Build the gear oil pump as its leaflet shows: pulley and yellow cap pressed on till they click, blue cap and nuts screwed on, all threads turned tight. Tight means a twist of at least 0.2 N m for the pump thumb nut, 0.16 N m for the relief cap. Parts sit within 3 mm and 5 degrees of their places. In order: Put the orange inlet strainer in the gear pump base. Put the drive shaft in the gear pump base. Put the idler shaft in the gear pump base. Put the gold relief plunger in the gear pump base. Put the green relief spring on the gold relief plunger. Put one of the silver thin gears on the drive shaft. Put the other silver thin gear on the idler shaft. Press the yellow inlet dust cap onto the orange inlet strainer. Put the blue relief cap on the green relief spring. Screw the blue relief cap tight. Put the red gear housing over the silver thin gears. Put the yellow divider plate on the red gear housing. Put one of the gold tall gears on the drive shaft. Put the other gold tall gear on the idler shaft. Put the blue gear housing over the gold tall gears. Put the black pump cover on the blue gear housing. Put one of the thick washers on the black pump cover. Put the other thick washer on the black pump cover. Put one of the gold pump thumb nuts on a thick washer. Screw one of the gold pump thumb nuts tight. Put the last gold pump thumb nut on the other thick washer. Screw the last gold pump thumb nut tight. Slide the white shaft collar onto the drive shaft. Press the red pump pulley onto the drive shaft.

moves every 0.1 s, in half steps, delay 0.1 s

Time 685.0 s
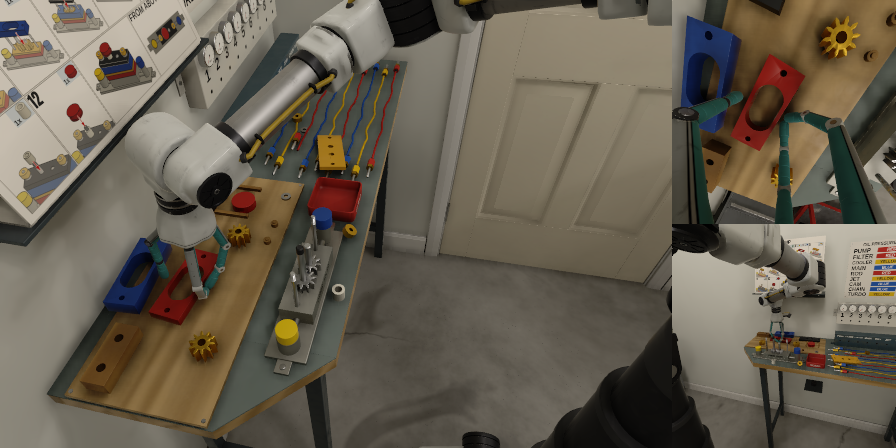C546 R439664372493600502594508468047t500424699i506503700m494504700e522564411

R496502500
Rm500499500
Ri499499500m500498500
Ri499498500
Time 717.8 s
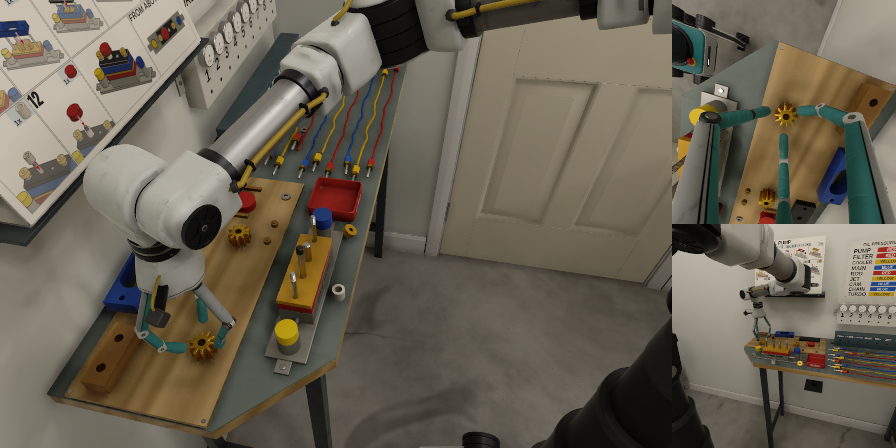C546 R445656344500600500409500542047t500470699i526514699m474515699e516565399

R499526497
R499520497
R502514496
hold
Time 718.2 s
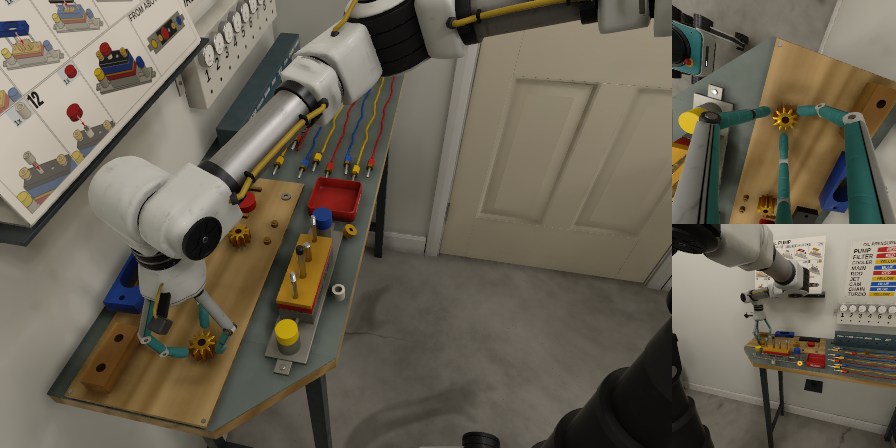C546 R444661344500600500409500542047t500470699i526514699m474515699e516567398

hold
hold
R501500498t500502500i498499500m502499500
Rt500504500i496498500m504498500
Rt500504500
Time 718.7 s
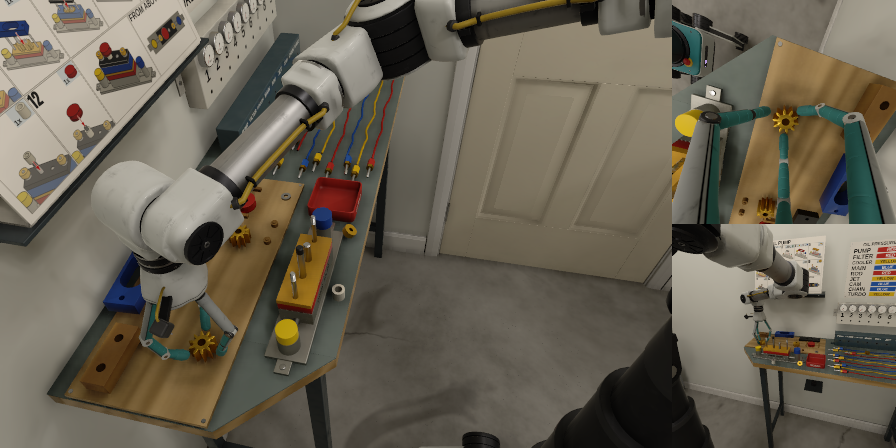C546 R444662344500600500409500542045t500471699i525514699m475514699e516568398

Rt500504500i496498500m504498500
Rt500504500i496498500m504498500
Rt500504500i500501500
Rt500504500m499501500
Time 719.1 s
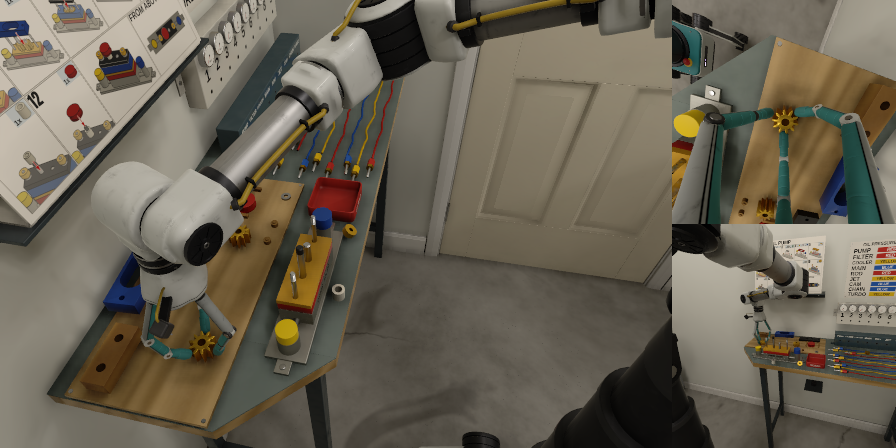C546 R444662344500600500409500542037t500476699i522512699m478512699e516568398

Rt500504500m499501500
Rt500504500
Rt500504500
Rt500500501
